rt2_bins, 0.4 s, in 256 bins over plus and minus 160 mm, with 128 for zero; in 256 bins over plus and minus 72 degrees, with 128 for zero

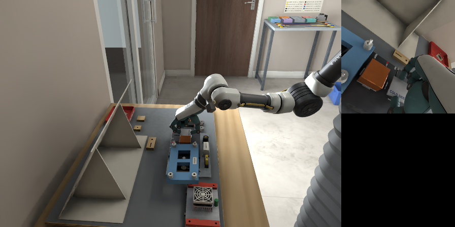R 522 -368 903, -1 0 -100, 94 -33 -1, 22, tips 16 21 107, 17 71 108, 6 45 63, -10 42 56, -22 41 51. Base. Camera 728 378 1466, -17 -84 -52, -98 21 -2

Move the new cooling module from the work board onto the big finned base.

0 129 128 122 128 128 128 237 128 128 128 128 128 128 128 128 128 128 128 128 128 128 128 128 128 128
